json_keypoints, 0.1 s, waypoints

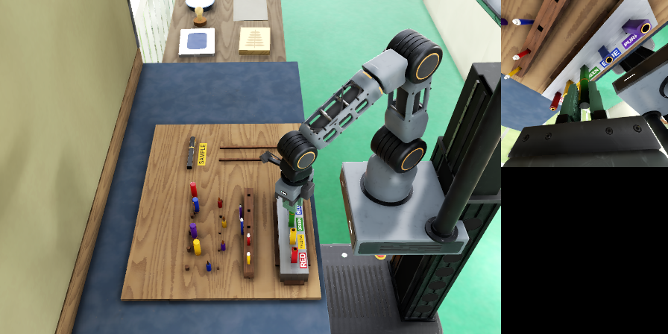R 364 179 145, 0 0 -100, -59 -81 0, 16. Base. Camera 466 934 1088, 0 -68 -73, -100 0 -1
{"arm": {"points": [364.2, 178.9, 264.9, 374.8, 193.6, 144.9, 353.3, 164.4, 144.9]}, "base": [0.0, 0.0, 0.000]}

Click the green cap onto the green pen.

{"arm": {"points": [365.0, 178.8, 263.6, 378.0, 198.4, 143.6, 350.0, 160.4, 143.7]}}
